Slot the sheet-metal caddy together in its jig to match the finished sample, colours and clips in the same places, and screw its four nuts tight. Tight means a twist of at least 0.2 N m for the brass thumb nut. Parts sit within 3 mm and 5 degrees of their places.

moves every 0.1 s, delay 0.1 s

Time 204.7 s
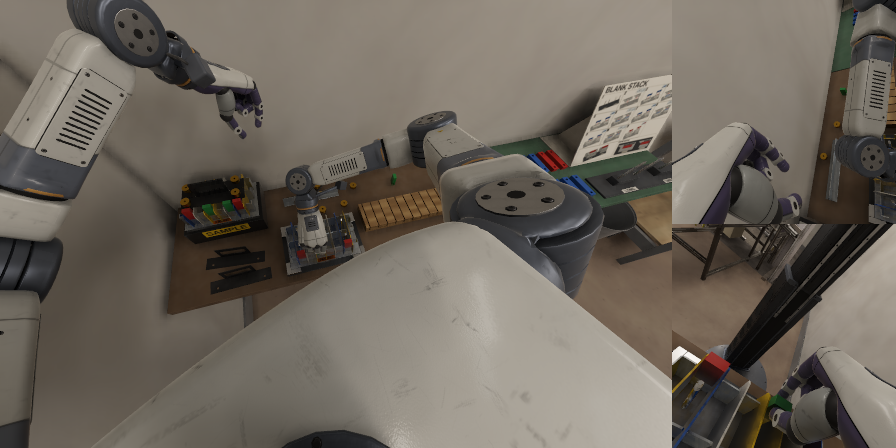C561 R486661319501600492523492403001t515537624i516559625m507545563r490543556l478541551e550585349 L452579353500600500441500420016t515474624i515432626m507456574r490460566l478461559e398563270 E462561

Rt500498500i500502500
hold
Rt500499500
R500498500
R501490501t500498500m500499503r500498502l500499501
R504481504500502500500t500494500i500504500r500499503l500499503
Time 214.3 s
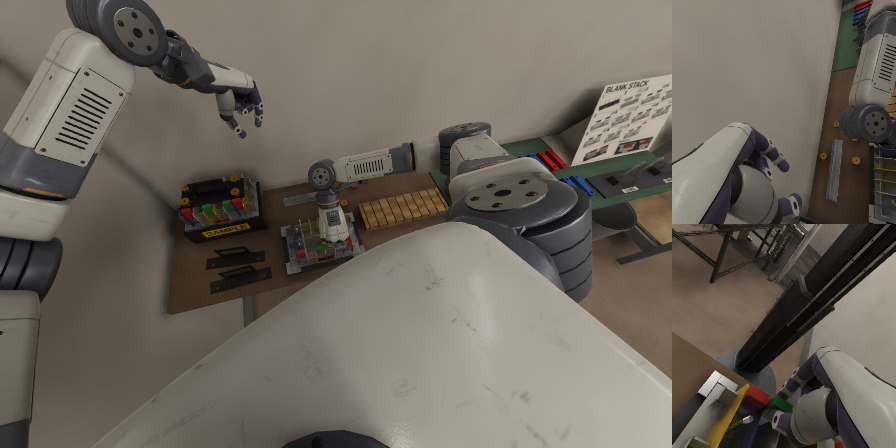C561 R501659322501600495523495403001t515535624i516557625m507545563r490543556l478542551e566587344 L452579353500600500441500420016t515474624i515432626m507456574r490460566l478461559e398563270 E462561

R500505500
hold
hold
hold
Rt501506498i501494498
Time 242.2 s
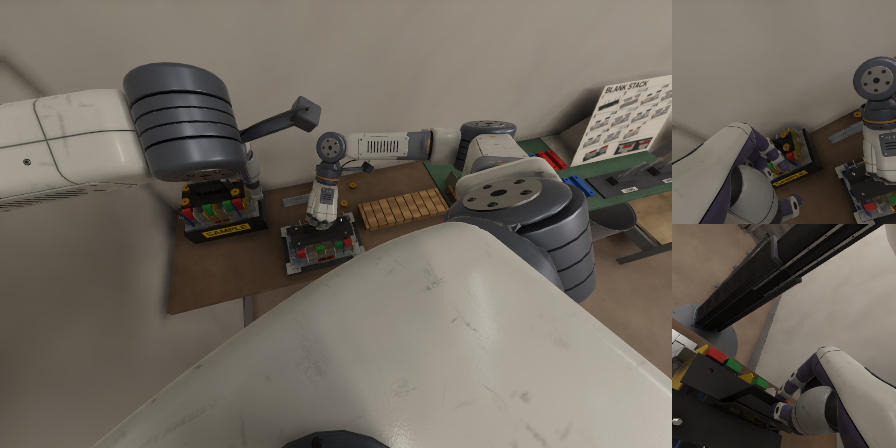C561 R487644330470595499506500400000t516542625i518554626m506545563r490543556l478542551e574584342 L462580314500600500540500408016t515474624i515432626m507456574r490460566l478461559e393534265 E462561

R500505499
R500505499
R500505500
R500504500
R500502500
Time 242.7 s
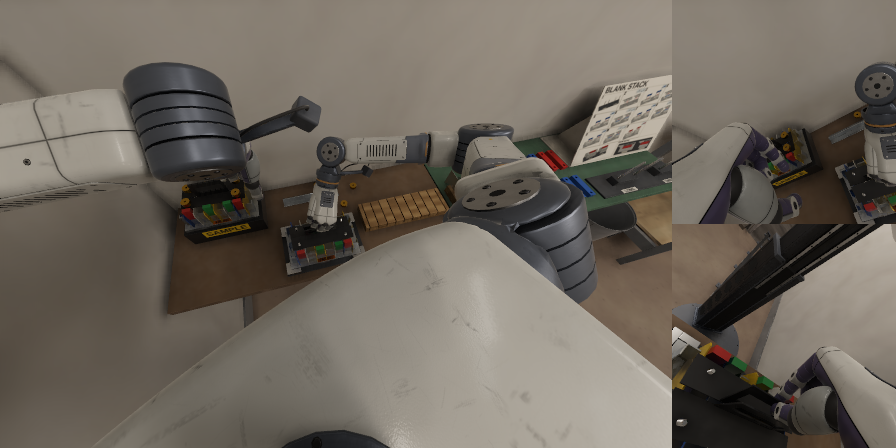C561 R487648330470595499506500400000t516542625i518554626m506545563r490543556l478542551e574585341 L462580314500600500540500408016t515474624i515432626m507456574r490460566l478461559e392534265 E462561

hold
R500499500
hold
R500500500
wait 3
Rt503510497i500490496
Rt501503499i500497499
Rt500499500i500501500
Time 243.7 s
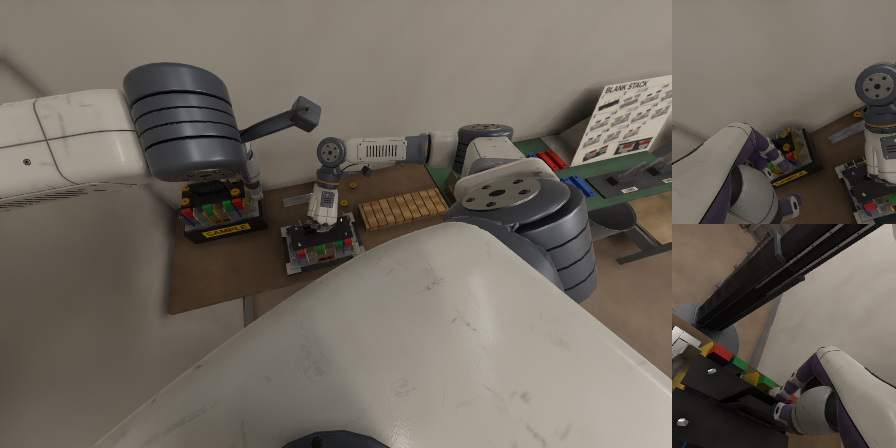C561 R487648330470595499506500400000t515542625i517554626m506545563r490543556l478542551e574585341 L462580314500600500540500408016t515474624i515432626m507456574r490460566l478461559e393534265 E462561

Rt500497500i500503500
Rt500494500i500505500m500500501
Rt500490499i499508499m500499505r500498503l500499501
Rt500489500i499505500m500499504r500498506l501498505
Rt500489500m500499507r500499505l500499504
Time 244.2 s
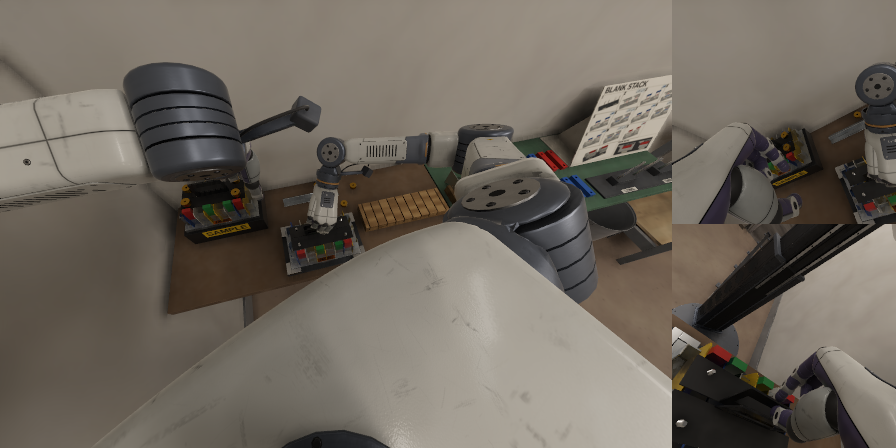C561 R487648330470595499506500400000t515538623i517561625m506544566r490541558l478541552e574585342 L462580315500600500540500408016t515474624i515432626m507456574r490460566l478461559e392534265 E462561

R500500501t500490501i499500500r500500503l500499503
R500493501t500493501m500500505r500500502l501498503
R500487505500502499500t501486500i499507500r500500502
R499487515500508497500t501483499i499512500m500500502r500500502l501499502
R498492526499516494500t500483499r500500502l500500501
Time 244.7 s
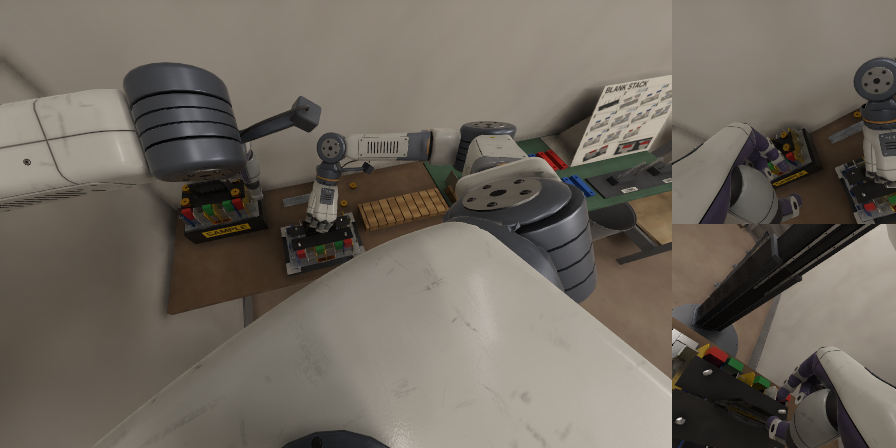C561 R487644331471596499503500400015t515524624i515565626m506543573r490541563l479538557e574584342 L462580314500600500540500408016t515474624i515432626m507456574r490460566l478461559e392534265 E462561

R497501535498522493500m500500501r500500502l500501501
R497509541498525492500t500490501
R497513540497525491500t500505501l500501501
R497512539496525492500t500509501r500499501
R497512538496526492500
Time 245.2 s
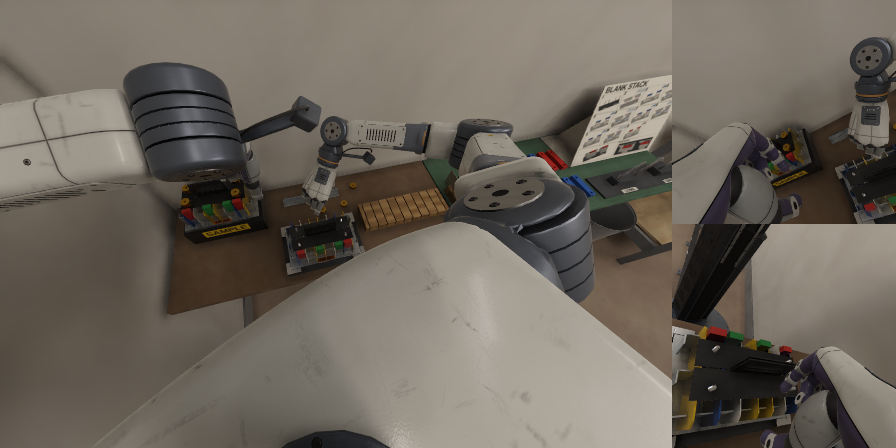C561 R486647350486599504463499407029t515514624i515574626m506543574r490541565l479539559e572583343 L462580314500600500540500408016t515474624i515432626m507456574r490460566l478461559e392534265 E462561

R498515537496525493500
R498523532495524494500
R499533524495520495500e487510500
R499542513497512497500
R499545505500504499500
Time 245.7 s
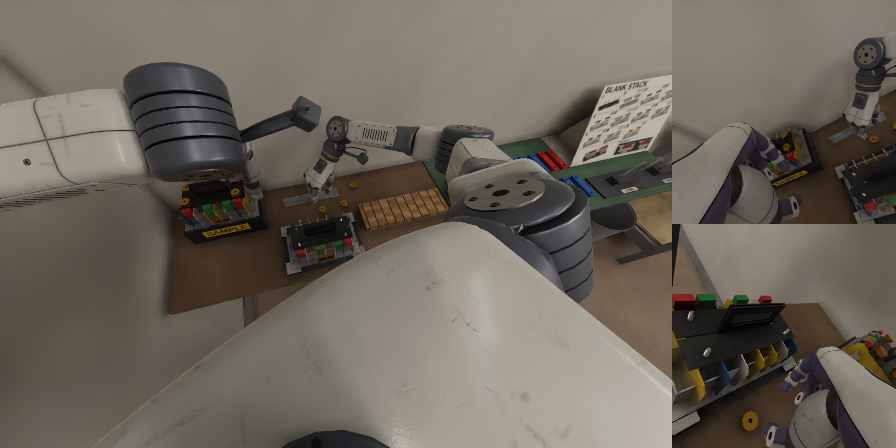C561 R486659366498600498429497430023t515520624i515574626m506543574r490540566l478539559e566587344 L462580314500600500540500408016t515474624i515432626m507456574r490460566l478461559e392534265 E462561

R500540499
R500528499
R501514499
hold
hold
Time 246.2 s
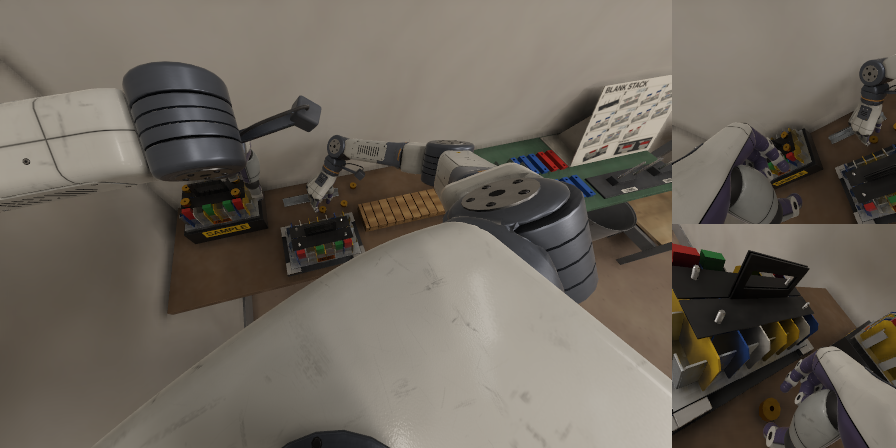C561 R486674366498600498428497431023t515520624i515574626m506543574r490540566l478539559e560594341 L462579315500600500540500408016t515474624i515432626m507456574r490460566l478461559e393534265 E462561

hold
R499506500
R499511499
R500513499
R500512500
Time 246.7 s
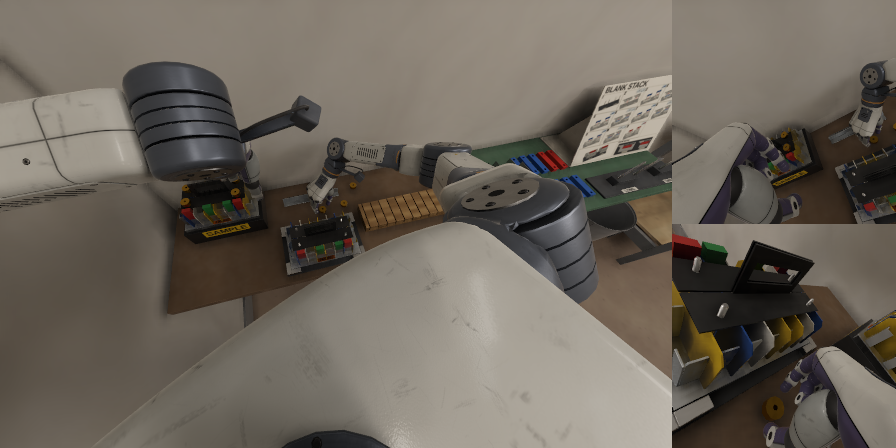C561 R486677366498600498428498431023t515520624i515574626m506543574r490540566l478539559e559596341 L462580314500600500540500408016t515474624i515432626m507456574r490460566l478461559e393534265 E462561

R500508500
Rt500503500i500494500
hold
Rt500503500i500494500
Rt499504500i500494500
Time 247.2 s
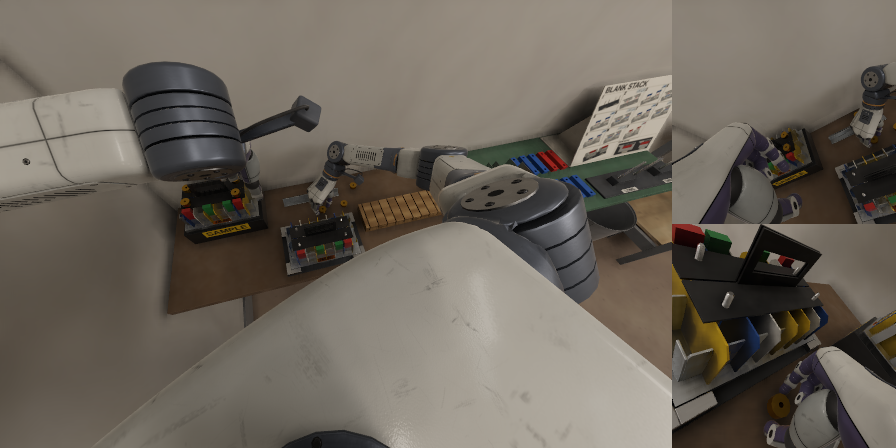C561 R486679366498600498428497431019t515522624i515569626m506543574r490540566l478539559e558597340 L462580314500600500540500408016t515474624i515432626m507456574r490460566l478461559e393534265 E462561

Ri500494500
Rt500504500i501494500
Rt500504500i501493500
Rt500502500i500496499
Rt501506498i501492497m500500499r500500498l500500499
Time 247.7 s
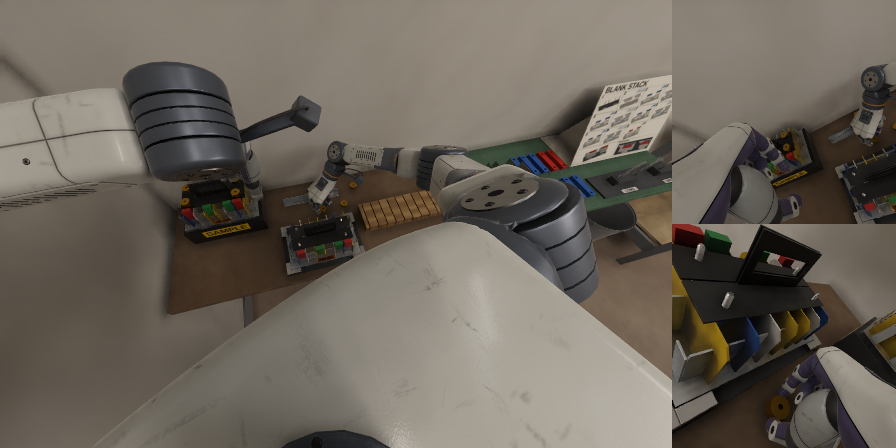C561 R486679366498600498428497431013t515525625i516563627m506543574r490540566l478539559e558597340 L462580314500600500540500408016t515474624i515432626m507456574r490460566l478461559e393534265 E462561

Rt501512497i502488495m500500497r500500497l501500497
Rt501514497i502488496r500500497
Rt501514497m500500497r500500497l501501497
R500498499m500500497r500500497
R500492499i502488496m500500497r500500497l500500498
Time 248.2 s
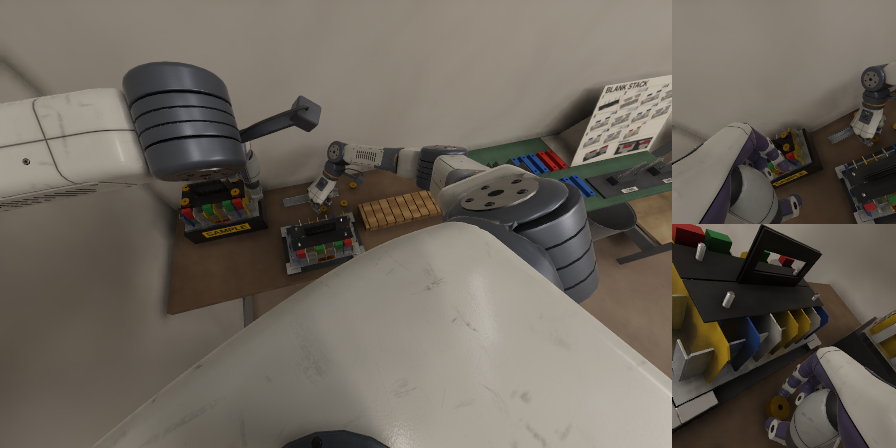C561 R486679366498600498428498431011t515526624i516562625m506544571r490540562l479540556e558597340 L462580314500600500540500408016t515474624i515432626m507456574r490460566l478461559e393534265 E462561

R500483500m500500497r500500497l500500498
R498470498
R495461494500497500500m500500497r500501497l500501498e512481508
R488459482500488500500
R481464470500478500500m500500497l500501498
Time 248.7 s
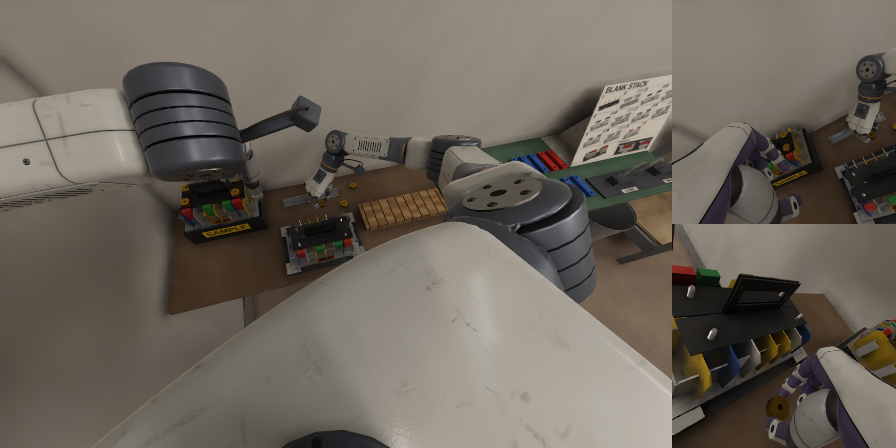C561 R484666364498600499430498428011t515526624i516562625m507544566r490540558l479540553e562592342 L462580314500600500540500408016t515474624i515432626m507456574r490460566l478461559e392534265 E462561

R475472460500473500500
R472479457500472500500m500501498r500501499l500501499
R472484456499473500500
R474487458499474499500
R480492467500480499500m500500499r499502499
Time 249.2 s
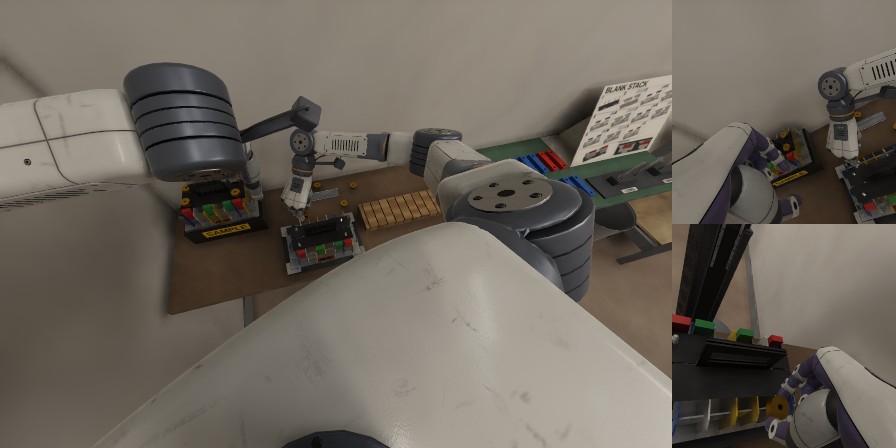C561 R471654343499600498471498404012t515526624i516562625m507545563r490541556l478542551e553590346 L462580314500600500540500408016t515474624i515432626m507456574r490460566l478461559e393534265 E462561

R485498477500485500500e477501502
R492500488499492500500
hold
hold
hold
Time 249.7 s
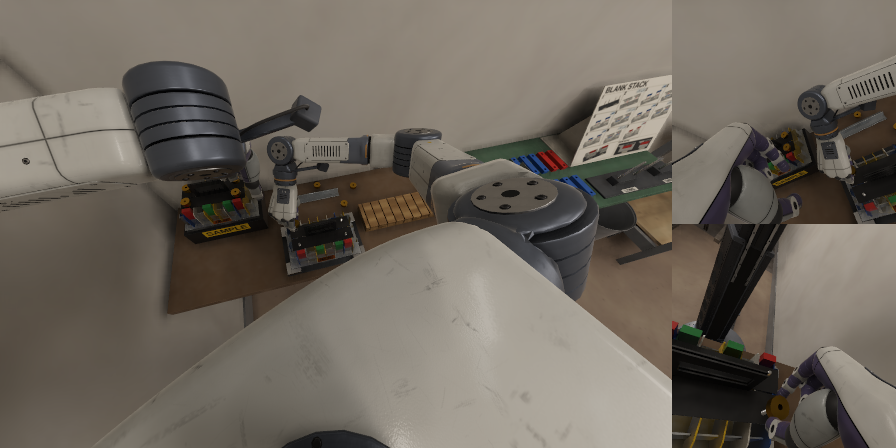C561 R466652335500600498489498401012t515526624i516562625m507545563r490543556l478542551e543591346 L462579314500600500540500408016t515474624i515432626m507456574r490460566l478461559e393534265 E462561

hold
R500501499
R500502499501500499500
R500503498
R500502498501500499500
hold
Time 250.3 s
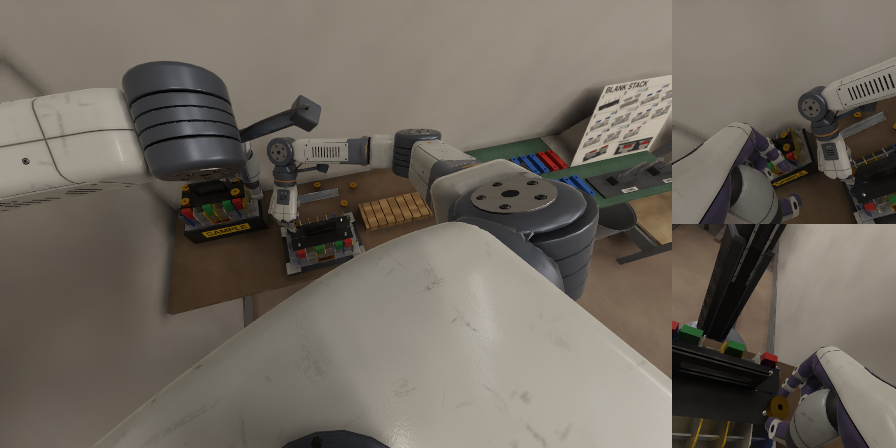C561 R466653334501600498489498401012t515526624i516562625m507545563r490543556l478542551e542591346 L462579314500600500540500408016t515474624i515432626m507456574r490460566l478461559e393534265 E462561

hold
R500502500
R500504500
R500505500
R500505500
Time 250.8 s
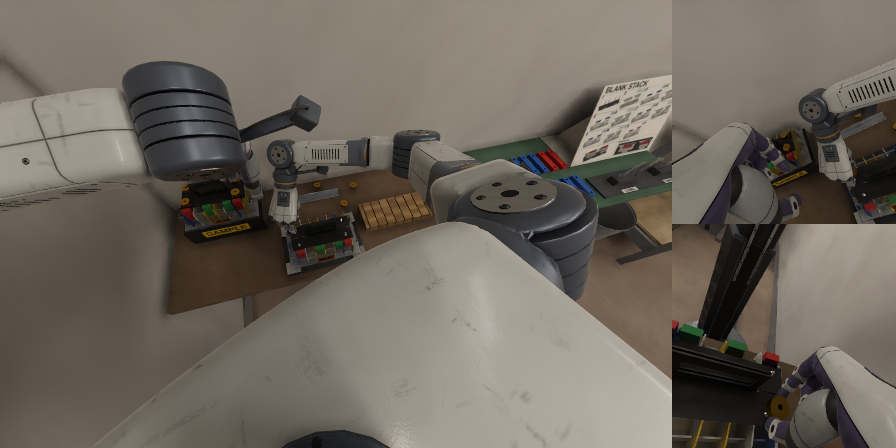C561 R466654334501600499489499401012t515526624i516562625m507545563r490543556l478542551e542592346 L462579314500600500540500408016t515474624i515432626m507456574r490460566l478461559e393534265 E462561

R500505500
R500505500
R500500500
hold
hold
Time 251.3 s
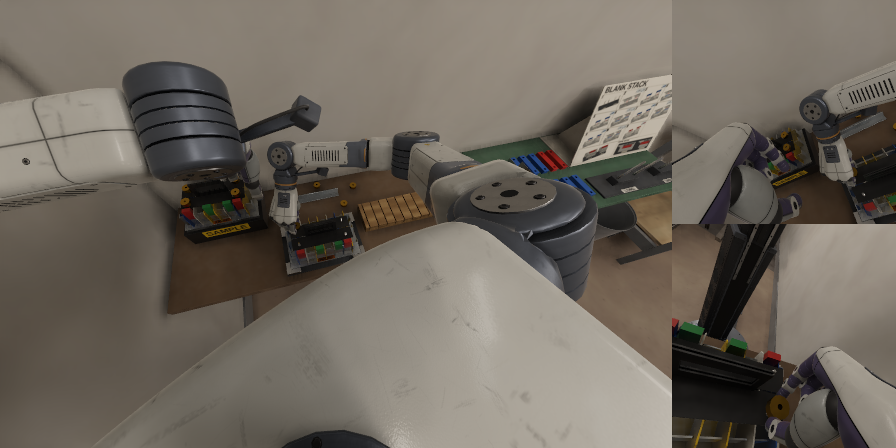C561 R466655334501600499489499401012t515526624i516562625m507545563r490543556l478542551e542592346 L462579315500600500540500408016t515474624i515432626m507456574r490460566l478461559e392534265 E462561

hold
hold
hold
R500495501
R500490501
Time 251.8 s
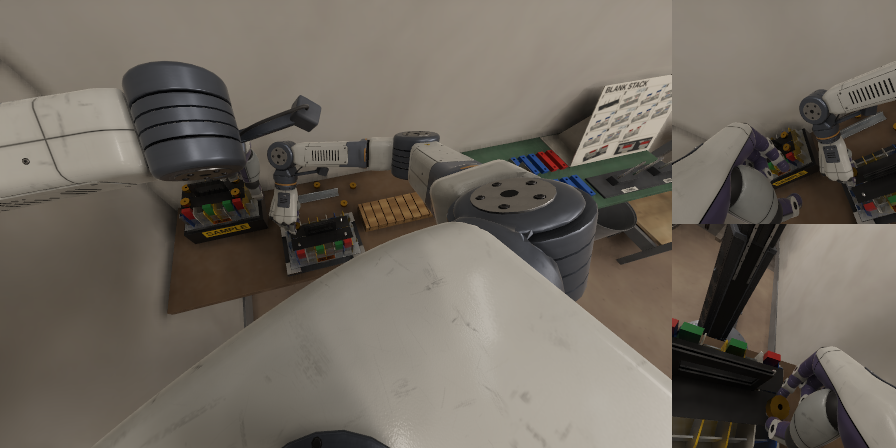C561 R466655334501600499489499401012t515526624i516562625m507545563r490543556l478542551e542592346 L462579315500600500540500408016t515474624i515432626m507456574r490460566l478461559e392534265 E462561

R499491500
hold
hold
R500500500500500499500
hold
hold
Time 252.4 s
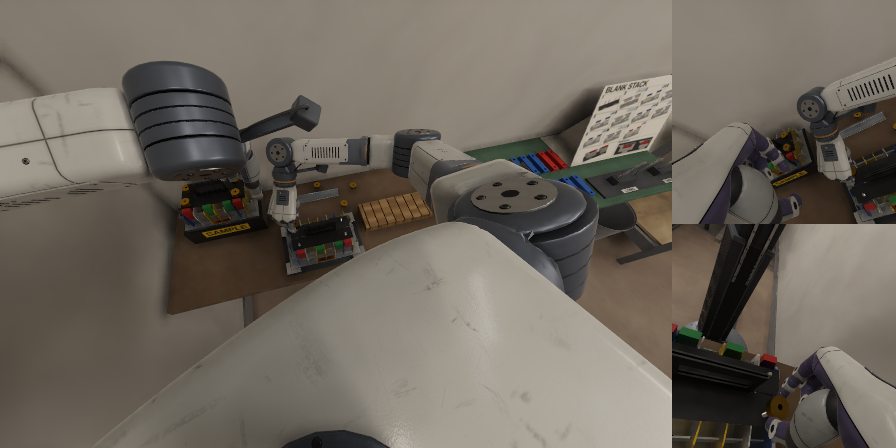C561 R466652334502600499489499401012t515526624i516562625m507545563r490543556l478542551e542591346 L462579315500600500540500408016t515474624i515432626m507456574r490460566l478461559e392534265 E462561

hold
R500501500501500499500
R500502500502500499500
R500503500
R500504500i501489497
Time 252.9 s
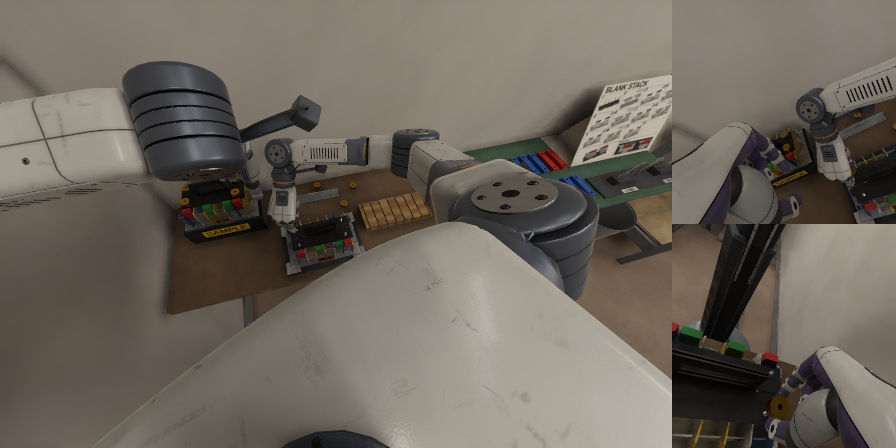C561 R466653334503600501489501401012t515526624i516562625m507545563r490543556l478542551e542591346 L462579314500600500540500408016t515474624i515432626m507456574r490460566l478461559e393534265 E462561

R500505500
R500505500
R499505500
R499505500
R500500500
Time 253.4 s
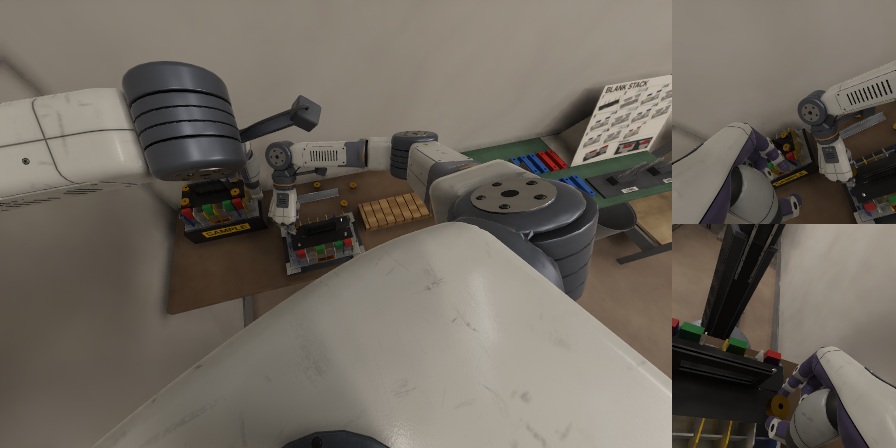C561 R466655334503600500489501401011t516527624i515562626m507545563r490543556l478542551e541592346 L462579315500600500540500408016t515474624i515432626m507456574r490460566l478461559e392534265 E462561

hold
hold
hold
hold
hold
